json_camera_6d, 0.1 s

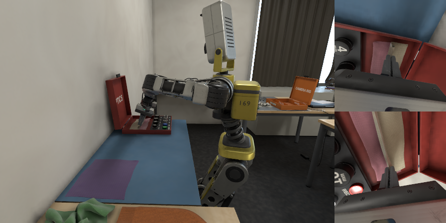R -169 28 1375, -34 90 28, -94 -33 -6, 2. L -178 78 1203, -34 90 27, -94 -34 -6, 2. Base. Camera 466, 0 -96 -28
{"right": {"position": [-0.169, 0.028, 1.375], "rotation": [-0.035, 0.281, -0.959, -0.940, -0.335, -0.063], "gripper": 0.002}, "left": {"position": [-0.178, 0.078, 1.203], "rotation": [-0.036, 0.280, -0.959, -0.938, -0.340, -0.063], "gripper": 0.002}, "base": [0.000, 0.000, 0.000]}

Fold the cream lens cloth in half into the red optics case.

{"right": {"position": [-0.158, 0.040, 1.378], "rotation": [-0.035, 0.280, -0.959, -0.941, -0.334, -0.063], "gripper": 0.004}, "left": {"position": [-0.166, 0.089, 1.206], "rotation": [-0.036, 0.279, -0.960, -0.939, -0.339, -0.063], "gripper": 0.000}, "base": [0.000, 0.000, 0.001]}
